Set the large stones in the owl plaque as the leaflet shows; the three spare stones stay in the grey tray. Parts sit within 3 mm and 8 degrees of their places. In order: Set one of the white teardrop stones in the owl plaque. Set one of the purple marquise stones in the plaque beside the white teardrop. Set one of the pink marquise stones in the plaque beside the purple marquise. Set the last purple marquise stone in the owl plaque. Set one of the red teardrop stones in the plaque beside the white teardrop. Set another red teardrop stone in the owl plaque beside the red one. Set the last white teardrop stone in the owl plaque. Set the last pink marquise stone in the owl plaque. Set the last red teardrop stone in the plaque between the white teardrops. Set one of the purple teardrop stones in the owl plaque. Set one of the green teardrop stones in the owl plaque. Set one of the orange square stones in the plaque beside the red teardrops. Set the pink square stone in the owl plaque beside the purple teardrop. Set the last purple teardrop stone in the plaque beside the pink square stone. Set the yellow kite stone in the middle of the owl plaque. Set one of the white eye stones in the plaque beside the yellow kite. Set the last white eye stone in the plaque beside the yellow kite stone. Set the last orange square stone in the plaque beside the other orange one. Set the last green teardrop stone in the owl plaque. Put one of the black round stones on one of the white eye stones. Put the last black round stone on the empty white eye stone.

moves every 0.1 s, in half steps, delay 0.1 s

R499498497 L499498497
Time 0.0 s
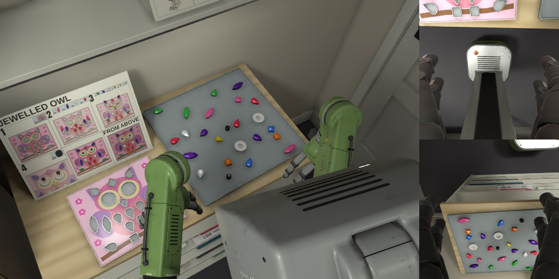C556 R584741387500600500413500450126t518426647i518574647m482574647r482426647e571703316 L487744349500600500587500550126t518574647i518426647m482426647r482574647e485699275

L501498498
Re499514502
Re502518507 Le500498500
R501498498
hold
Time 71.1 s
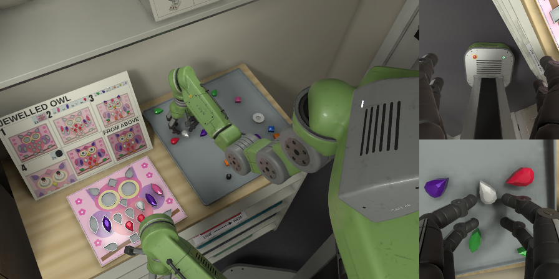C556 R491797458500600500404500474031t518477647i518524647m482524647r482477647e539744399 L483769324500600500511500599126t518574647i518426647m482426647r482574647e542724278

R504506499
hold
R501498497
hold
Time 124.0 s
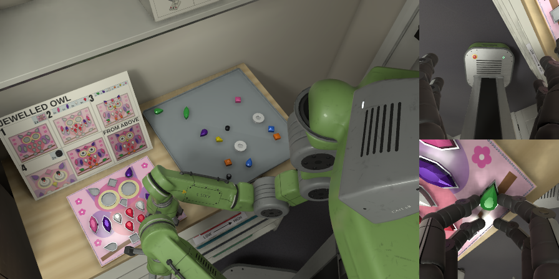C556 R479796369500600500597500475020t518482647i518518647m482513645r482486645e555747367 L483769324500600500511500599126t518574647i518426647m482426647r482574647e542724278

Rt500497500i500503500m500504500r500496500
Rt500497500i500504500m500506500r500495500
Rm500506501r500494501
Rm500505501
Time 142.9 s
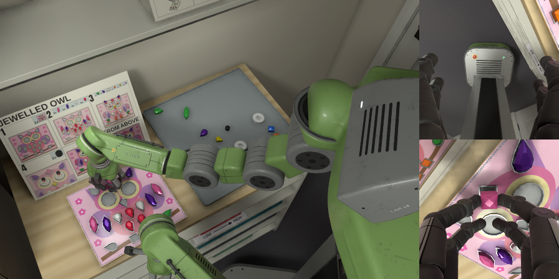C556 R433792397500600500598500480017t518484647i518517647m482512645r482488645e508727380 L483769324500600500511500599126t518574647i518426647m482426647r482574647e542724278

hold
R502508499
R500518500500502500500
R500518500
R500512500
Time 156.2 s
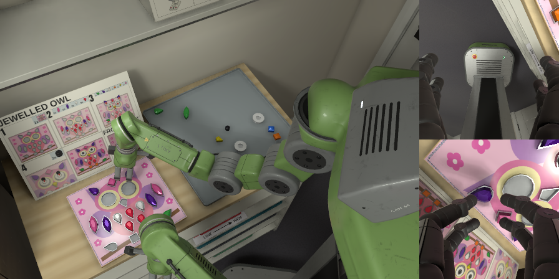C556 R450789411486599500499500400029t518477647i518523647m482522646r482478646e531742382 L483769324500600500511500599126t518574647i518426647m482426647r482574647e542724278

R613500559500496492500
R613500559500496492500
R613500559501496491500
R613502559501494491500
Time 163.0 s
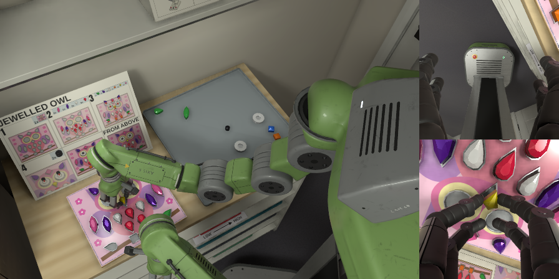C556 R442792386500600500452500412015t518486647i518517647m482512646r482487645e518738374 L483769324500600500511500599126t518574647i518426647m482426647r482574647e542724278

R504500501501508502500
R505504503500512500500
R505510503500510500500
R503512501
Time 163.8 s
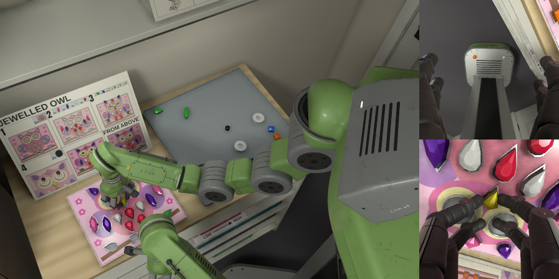C556 R442796386500600500446500416015t518486647i518517647m482512646r482487645e518739374 L483769324500600500511500599126t518574647i518426647m482426647r482574647e542724278

hold
hold
Rt500502499i500497499
Rt500501500i500500501
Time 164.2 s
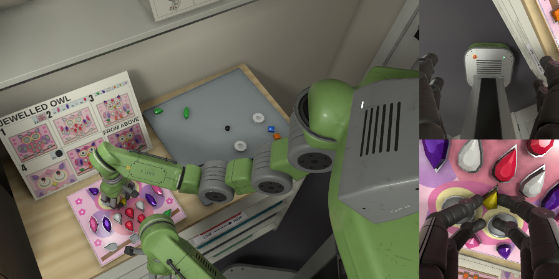C556 R442796386500600500447500415015t518485647i518517647m482512646r482487645e518739374 L483769324500600500511500599126t518574647i518426647m482426647r482574647e542724278

Rt500499500i500501500m500501500r500499500
Rt500498500i500501500m500502500r500498500
Rt500497500i500502499m500503500r500497500
Rt500496500i500503500m500504500r500496500
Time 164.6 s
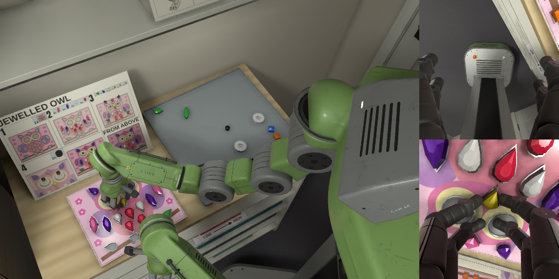C556 R442796386500600500447500415019t518484647i518519647m482513646r482486645e518739374 L483769324500600500511500599126t518574647i518426647m482426647r482574647e542724278

Rt500490500i500508500m500510501r500490501
Rt500484499i500512500m500515501r500485501
Rt500484499i500515500m500517501r500482501
R503498501t500485500i500509500
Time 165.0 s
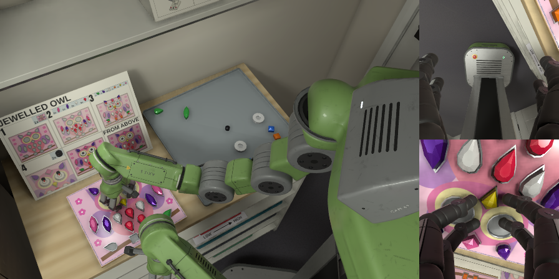C556 R442796386500600500447500415039t518474646i518529647m482526647r482475646e518739374 L483769324500600500511500599126t518574647i518426647m482426647r482574647e542724278

Rt500487501m500508500r500487501
Rr500488501
Rr500491501
Ri500499499m500499500r500497501
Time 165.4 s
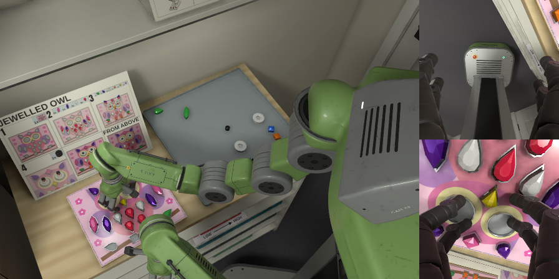C556 R442795386500600500447500415055t518462646i518534647m482534647r482465646e518739374 L483769324500600500511500599126t518574647i518426647m482426647r482574647e542724278

Rt500503500i500496499m500495499r500505500
Rt500504500
R504496499
R502484499t500503500m500499500
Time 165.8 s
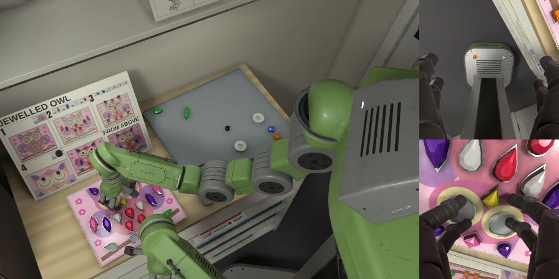C556 R442795386500600500447500416049t518465647i518530646m482530646r482468646e518739374 L483769324500600500511500599126t518574647i518426647m482426647r482574647e542724278

R505472503500498500500t500503500
R515466508500494500500t500501500i500504501m500505501r500497501
R533474519500488500500
R551486536500480500500t500499500i500504500
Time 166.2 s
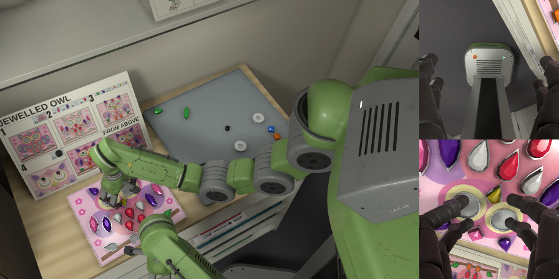C556 R445790388499600500450500413049t518467647i518532647m482532647r482468647e521739375 L483769324500600500511500599126t518574647i518426647m482426647r482574647e542724278

R571498551500472500500r500498500
R587500563499466498500
R597500568501462497500
R600500571501460497500
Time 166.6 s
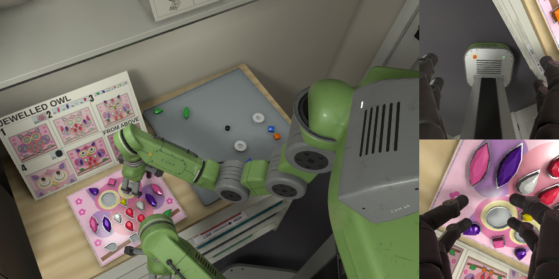C556 R462789401499600500472500404052t518466647i518534646m482534647r482466647e534744377 L483769324500600500511500599126t518574647i518426647m482426647r482574647e542724278

R602500571501460497500
R602500571501460497500
R602500571501460497500
R602500573501460497500
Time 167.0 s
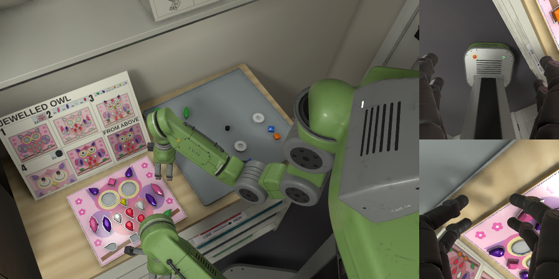C556 R483789416499600500501500400052t518466647i518534646m482534647r482466647e548745377 L483769324500600500511500599126t518574647i518426647m482426647r482574647e542724278

R604500572502460499500
R604500570502460499500
R604500570501460497500
R604498572501460497500
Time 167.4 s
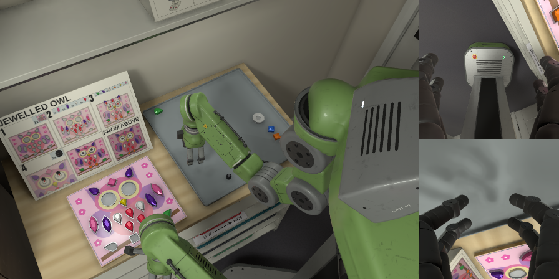C556 R505789431499600500530500405052t518466647i518534646m482534647r482466647e556744376 L483769324500600500511500599126t518574647i518426647m482426647r482574647e542724278

R606500572501460497500
R606500572501460497500
R607500573501460497500
R607498573502462499500
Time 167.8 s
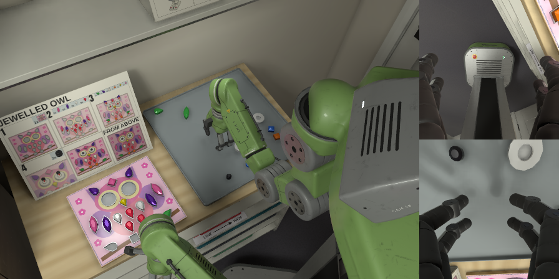C556 R527789446499600499556500417052t518466647i518534646m482534647r482466647e559742379 L483769324500600500511500599126t518574647i518426647m482426647r482574647e542724278

R609498573502460499500
R607498573503460497500
R599502569503464497500
R586508559501468497500
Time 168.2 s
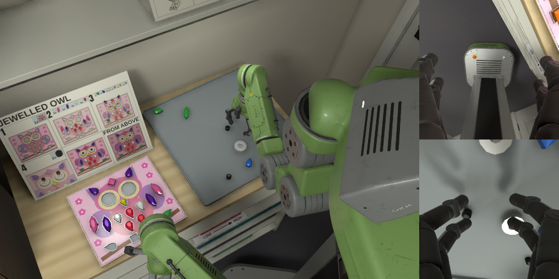C556 R548790462499600500577500436052t518466647i518534646m482534647r482466647e562739387 L483769324500600500511500599126t518574647i518426647m482426647r482574647e542724278

R566512544502476499500
R545514530502484499500
R526512515502492499500
R510508505
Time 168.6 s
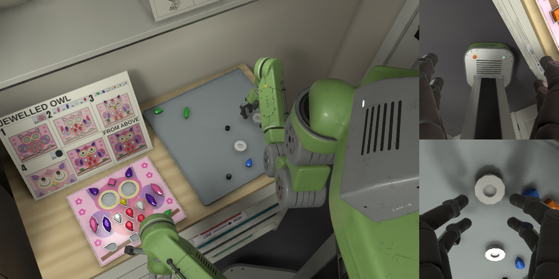C556 R558793469499600499584500446052t518466647i518534646m482534647r482466647e564739392 L483769324500600500511500599126t518574647i518426647m482426647r482574647e542724278

R503502501
hold
R501500497
hold
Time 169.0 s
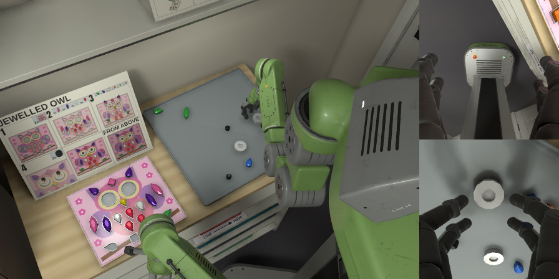C556 R559793469499600500584500446052t518466647i518534646m482534647r482466647e564739392 L483769324500600500511500599126t518574647i518426647m482426647r482574647e542724278

hold
R502510499502498499500
R502522499
R501522497
